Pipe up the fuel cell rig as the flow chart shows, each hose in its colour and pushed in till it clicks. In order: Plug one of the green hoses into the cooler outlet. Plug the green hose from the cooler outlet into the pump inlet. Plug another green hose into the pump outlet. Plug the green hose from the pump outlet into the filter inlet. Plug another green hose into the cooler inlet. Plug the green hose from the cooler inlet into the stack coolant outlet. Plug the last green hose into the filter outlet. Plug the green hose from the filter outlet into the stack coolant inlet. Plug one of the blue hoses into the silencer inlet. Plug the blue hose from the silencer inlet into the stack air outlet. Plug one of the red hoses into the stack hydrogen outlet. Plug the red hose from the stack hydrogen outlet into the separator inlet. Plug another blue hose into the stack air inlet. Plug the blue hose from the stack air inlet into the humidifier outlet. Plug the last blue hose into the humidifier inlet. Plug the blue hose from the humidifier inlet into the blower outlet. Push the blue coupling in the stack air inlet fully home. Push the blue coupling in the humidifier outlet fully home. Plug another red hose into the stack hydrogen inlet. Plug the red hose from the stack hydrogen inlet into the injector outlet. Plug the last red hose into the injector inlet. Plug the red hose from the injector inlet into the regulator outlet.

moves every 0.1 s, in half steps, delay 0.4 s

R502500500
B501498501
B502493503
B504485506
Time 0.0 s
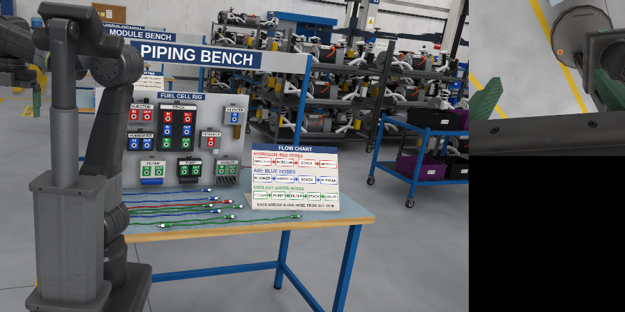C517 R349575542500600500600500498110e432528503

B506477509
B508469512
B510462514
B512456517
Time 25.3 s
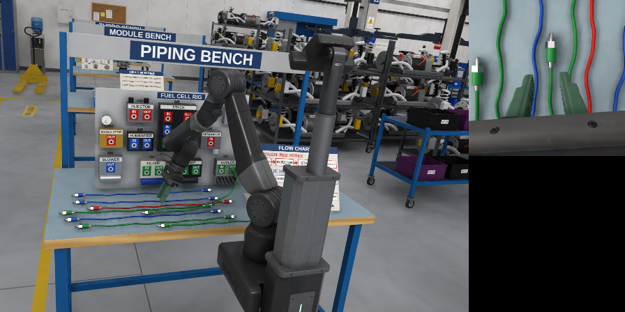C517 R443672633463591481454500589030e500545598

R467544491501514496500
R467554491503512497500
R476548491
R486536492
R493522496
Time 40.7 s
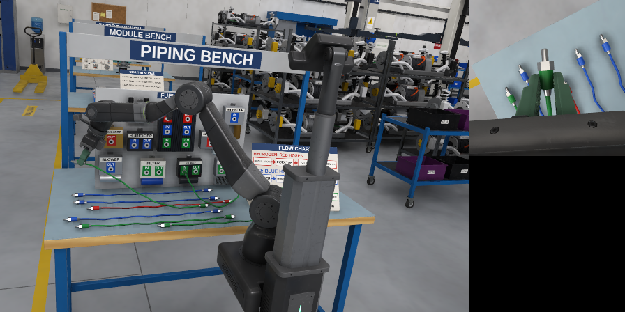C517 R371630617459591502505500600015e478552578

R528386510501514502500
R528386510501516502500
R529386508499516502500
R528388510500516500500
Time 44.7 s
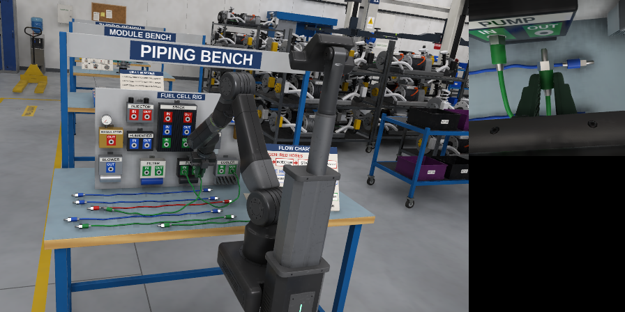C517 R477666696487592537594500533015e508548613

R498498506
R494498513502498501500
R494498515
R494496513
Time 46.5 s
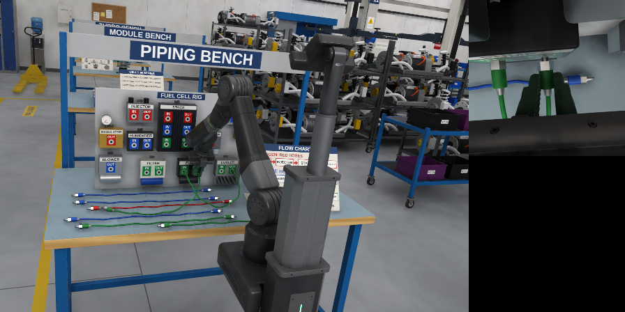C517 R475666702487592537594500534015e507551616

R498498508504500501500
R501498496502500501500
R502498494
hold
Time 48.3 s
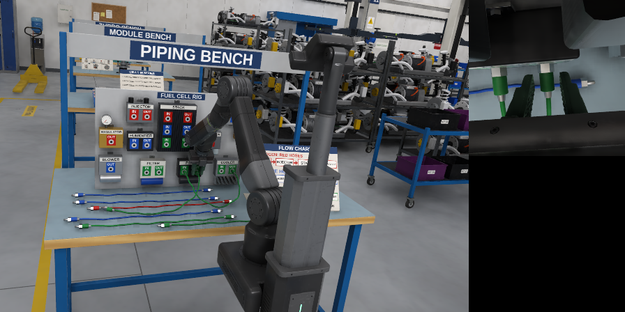C517 R474665703486592536594500534030e507550616

R427496423500468500500
R425500420500466500500
R426502418500466500500
R426508418499464502500
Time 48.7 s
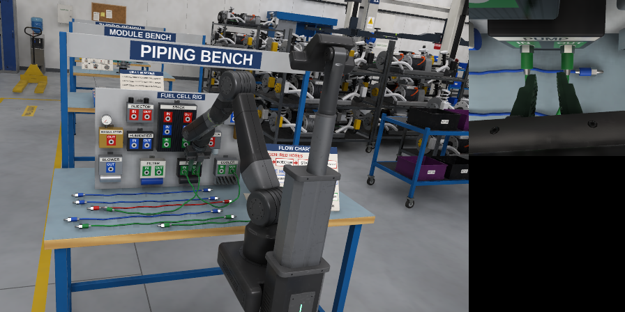C517 R466658691482592535588499547023e507545607

R425512420498464501500
R427514423498466499500
R425514420500466500500
R428514419499466502500
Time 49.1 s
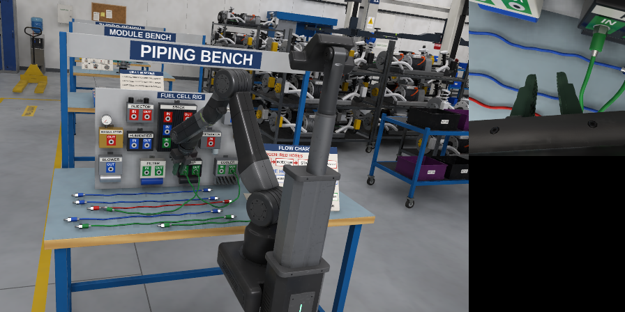C517 R450659674474592530574499568023e503544599

R427514421499466502500
R427514421500466500500
R427516421500464500500
R427516421499464502500
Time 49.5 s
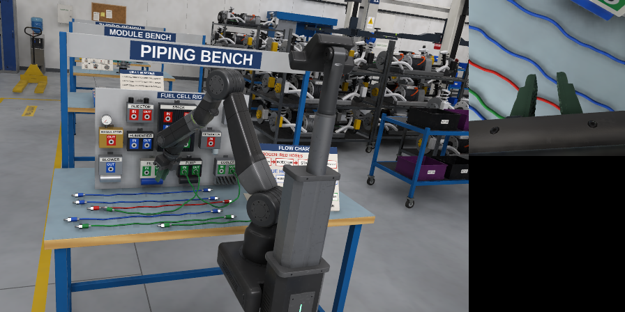C517 R433663657468592522554499584023e497545594

R429514421498466501500
R432512424498468501500
R440512433499472502500
R458518452500480500500
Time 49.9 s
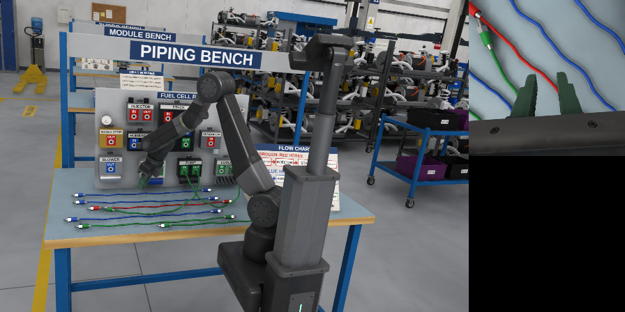C517 R417666641463592513531499595023e489547589

R475524472500486500500
R489516486
R499504496
hold
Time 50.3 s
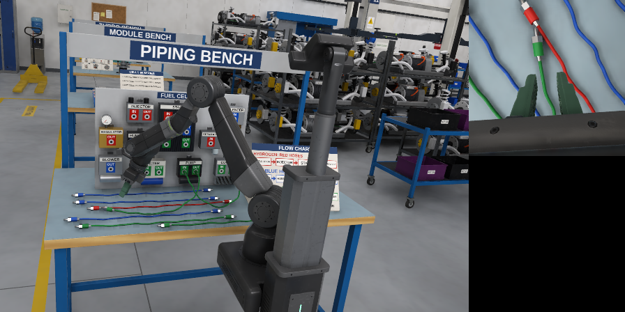C517 R405670627462592505511499599023e482551585

hold
R488510507500502500506
R476520512
R474528509500502500500
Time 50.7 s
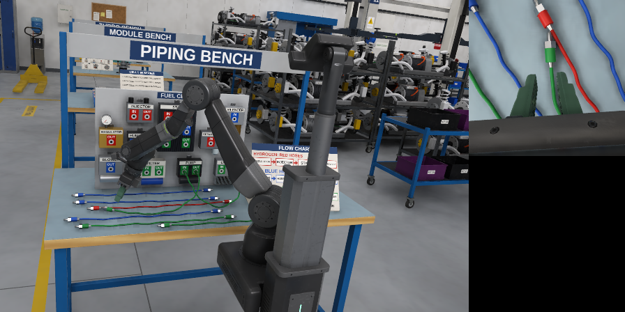C517 R403672625461592504508500600023e480553585

R484524506
R494514500
R500504500
hold
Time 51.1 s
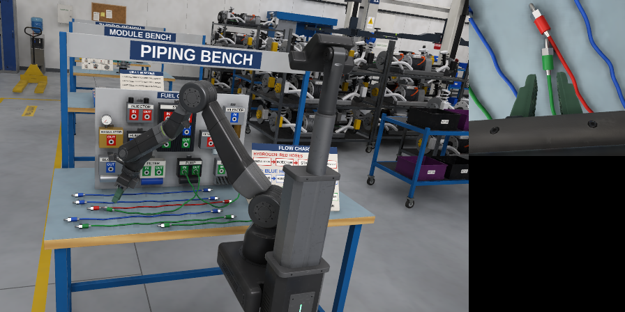C517 R399676627461592504510500600029e476556587

hold
hold
hold
R496516499498500501500
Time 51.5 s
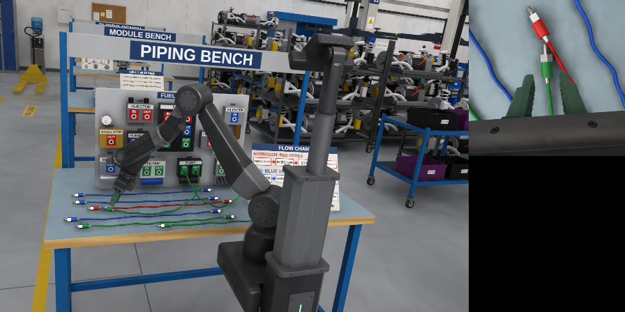C517 R397678627461592504510500600029e474558587

R488532499
R487534500
R492522500
R496512499
R498506499
hold
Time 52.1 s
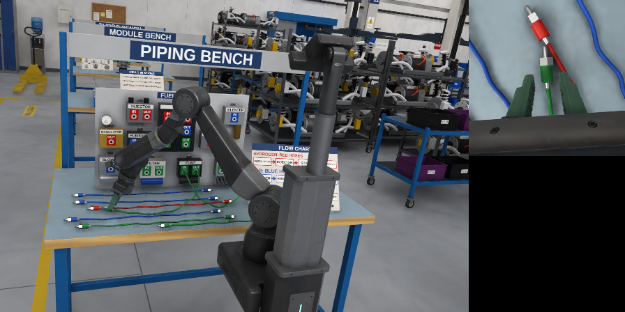C517 R395684627461592503510501600029e471562589

R501500498
R502500499500500500471
hold
hold
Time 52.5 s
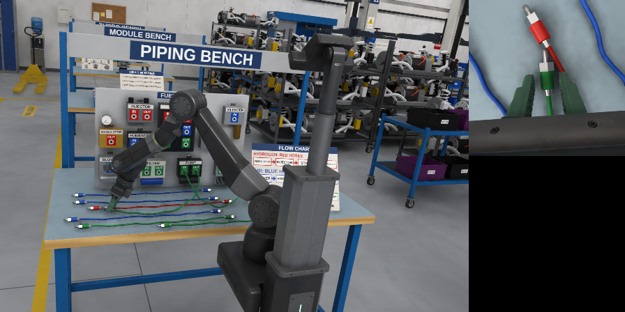C517 R394686628461592503510501600029e469563589

hold
hold
hold
R507474506500506500500
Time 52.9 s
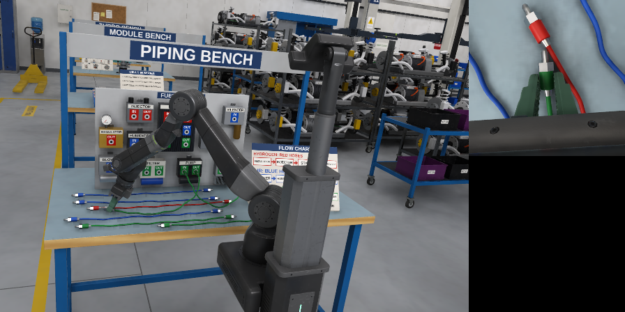C517 R394686628461592503510501600015e469564589

R511456518500514500500
R522458533500524500500
R530476546501532498500
R535482552501536498500
R535480552502538501500
R534478554502538501500
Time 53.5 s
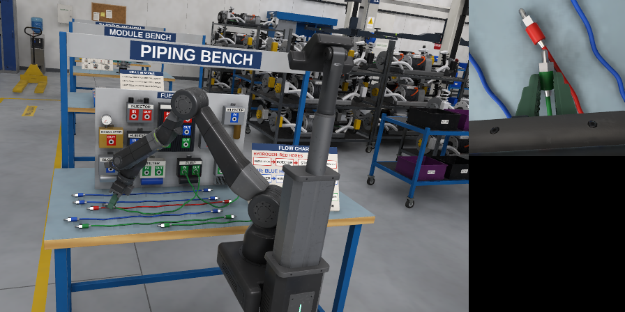C517 R396681630461592506517501599015e473560589

R535480552501538498500
R534480554499538498500
R536480554501538498500
R534478554501536498500
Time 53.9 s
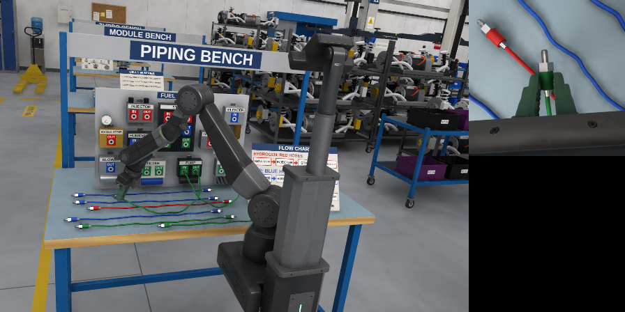C517 R403677641465592516542501591015e476558591

R535480552501536498500
R535480552500538500500
R537480552500538500500
R537478552500536500500
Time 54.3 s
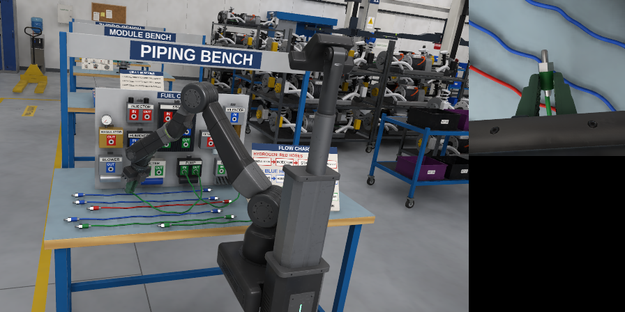C517 R410673653472593524566500576015e479557594

R536480550499536498500
R531482542499532498500
R525486536500526500500
R513490533500518500500
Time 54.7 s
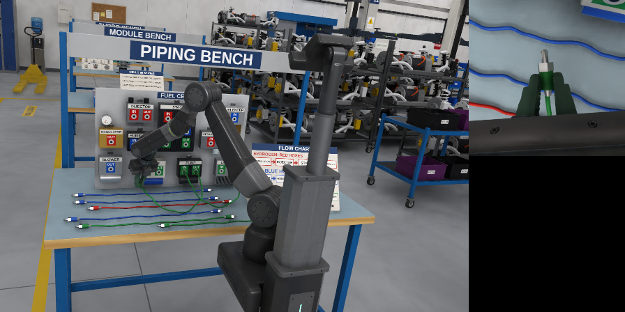C517 R417669664480593530584500555015e482556598

R502494530
R498496520500504500500
hold
hold
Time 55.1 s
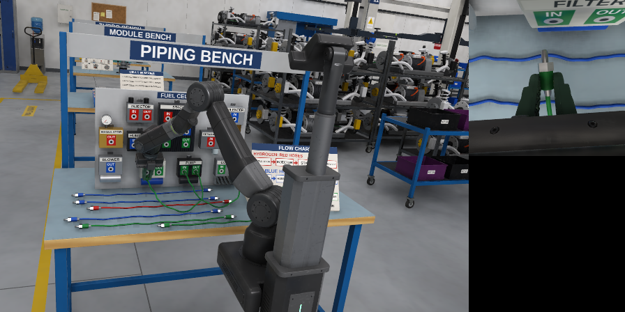C517 R422666674487593533593500535015e482557601

hold
R501498502500498500500
R500500508
R499500512
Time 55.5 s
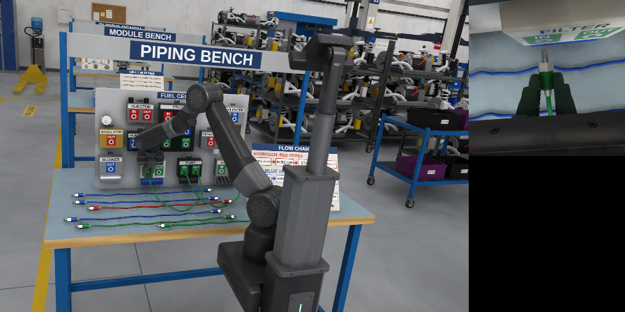C517 R422665677489594534594500533015e482558603

R499498512
R497496512
R497496512
R500498508
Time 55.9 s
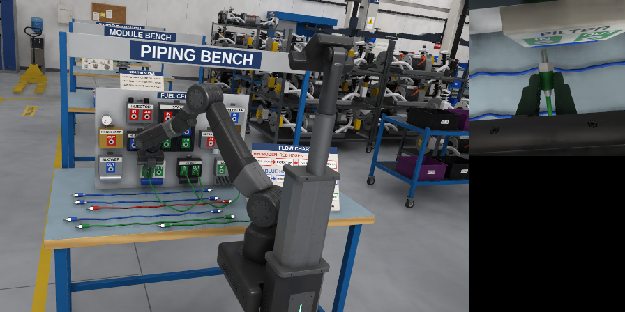C517 R422666678488594533594500533015e481559604

hold
hold
R497498510502500501500
R495498517504500501500
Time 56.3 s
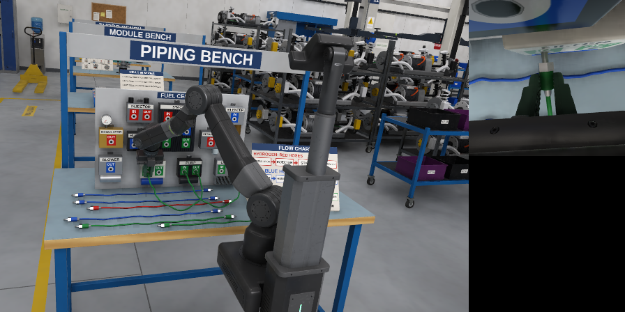C517 R421666681489594533594500533015e481561605

R493498525
R493498525
R493498525
hold
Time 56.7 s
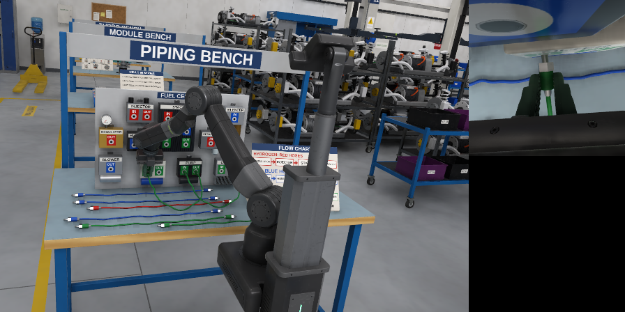C517 R420666682489594533594499533015e480562606

hold
R499498504503500503500
R504496495501500502500
R504496493499500502500
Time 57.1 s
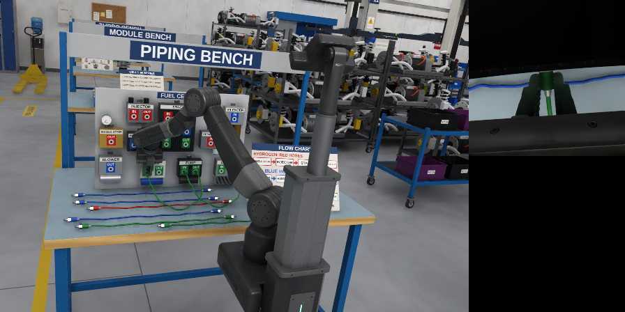C517 R420666683490594533594499533015e479563607

hold
hold
R504496499
R502498501500500500515
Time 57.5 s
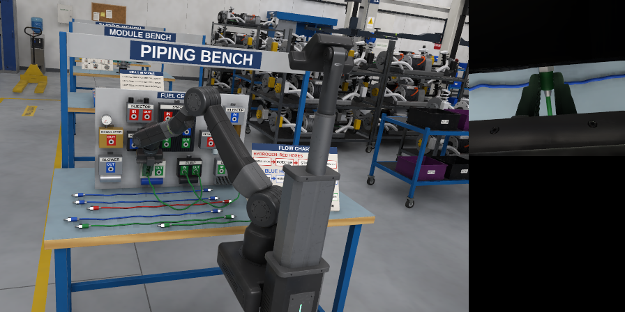C517 R420666683489594533594500534015e480562607

R502498501
hold
R502498501
hold
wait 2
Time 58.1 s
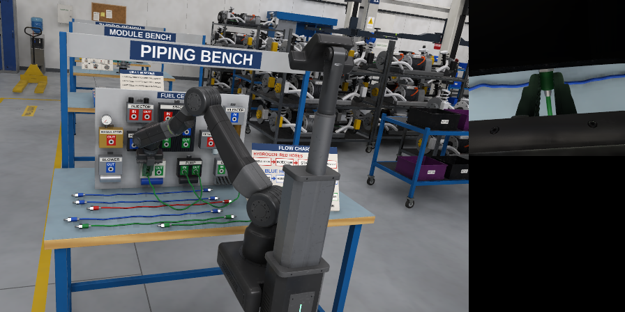C517 R420666683489594532594500534015e480562607

hold
R510472488500502500500
R522450475500506500504
R545454461502518501500
R567476455502530501500
R578490454502534501500
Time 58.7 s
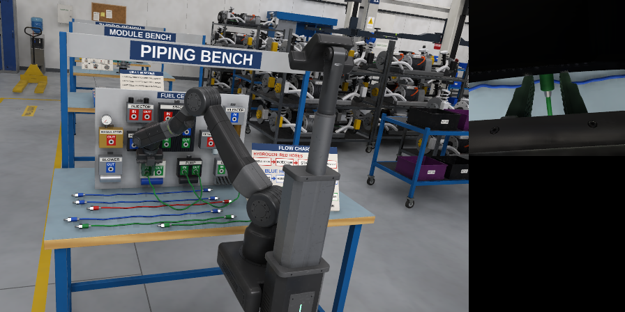C517 R420665683489594532594500533030e481561606

R580496454500536500500
R580498453501538498500
R580498453501538498500
R583496451501536498500
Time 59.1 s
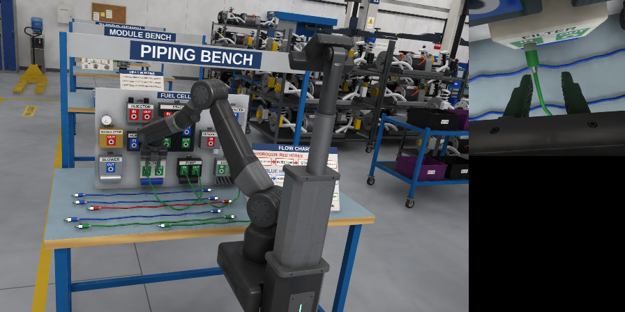C517 R430658675494593535598500518034e489551599

R585496452500536500500
R582498453502536501500
R582500453502536499500
R582504453501536498500
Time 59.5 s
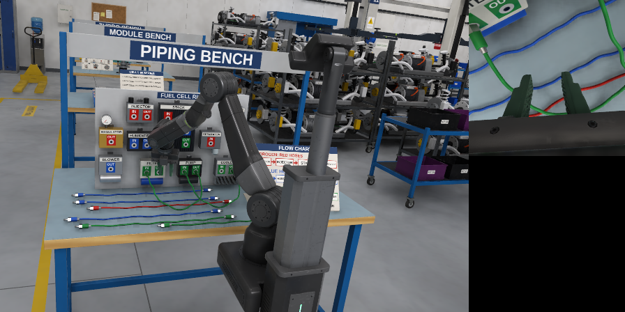C517 R447658665504593536600500491034e496544593

R580508454501538498500
R580510454501538498500
R580514454500536500500
R582518455500536500500
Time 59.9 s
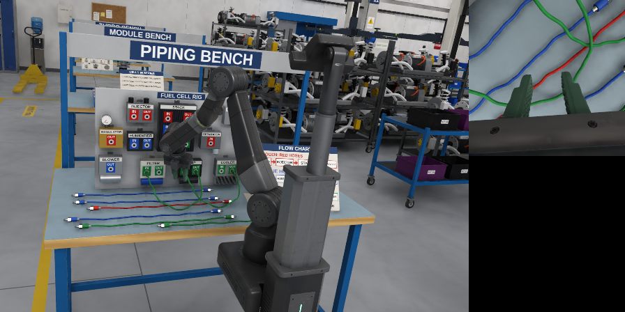C517 R464658655513593535594500465034e504539587

R581524457501536498500
R579526456501536498500
R579526458501536498500
R574524459501536498500
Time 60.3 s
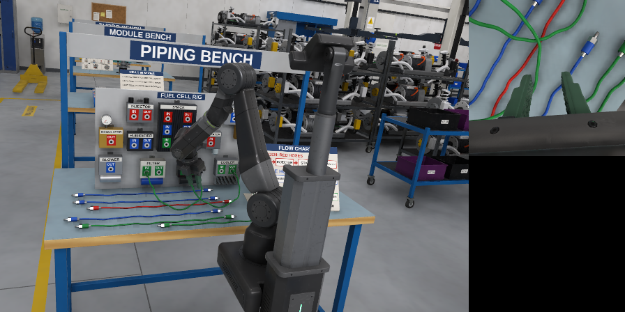C517 R481660646522593530581500441034e509536584

R567522463500532500500
R549526475500522500500
R530530484500514500500
R512520493
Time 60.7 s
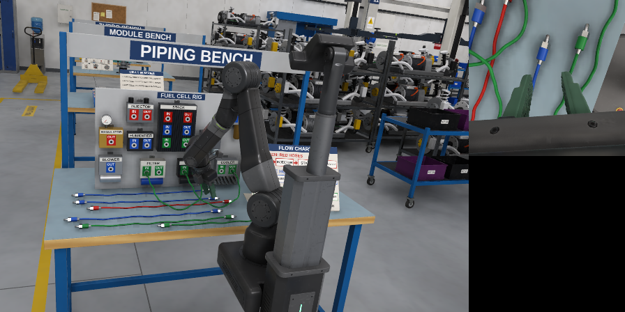C517 R498666637531592524562499422034e511535584

R505506497
hold
hold
hold
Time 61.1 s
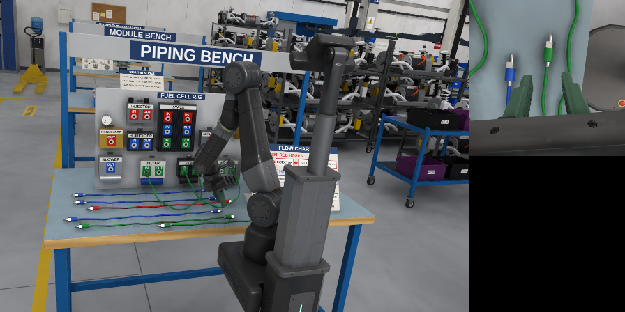C517 R507672632534592519550499413034e510536586

hold
R500500500
hold
R500500500
R500500500
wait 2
R514520508502500501500
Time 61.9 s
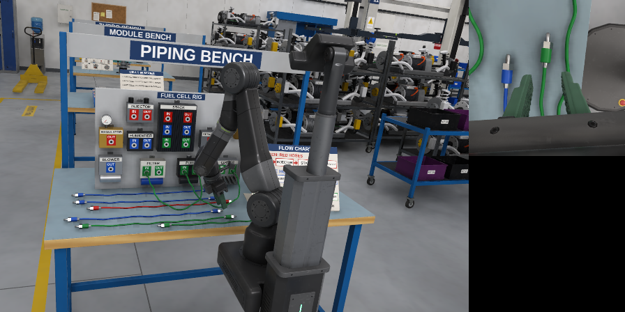C517 R506672632534592519550499413034e510537586

R527540516
R532552518
R527552514
R520542510
R513528506
R508516502
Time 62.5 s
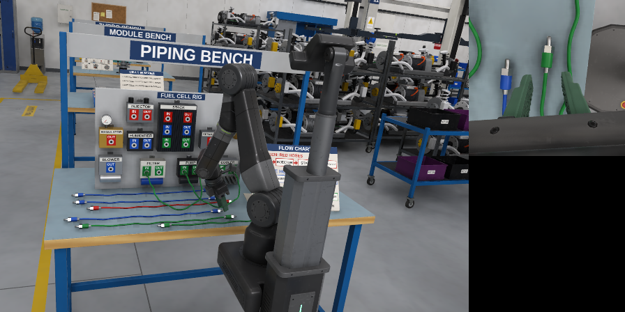C517 R510678634534592520550500413034e506540594

R504510501
hold
R502500499
R502500499
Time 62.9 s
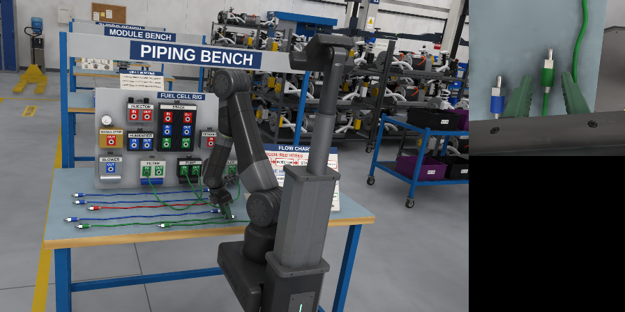C517 R513686636534592520550500413034e502545601

R502500499500502500466
hold
hold
hold
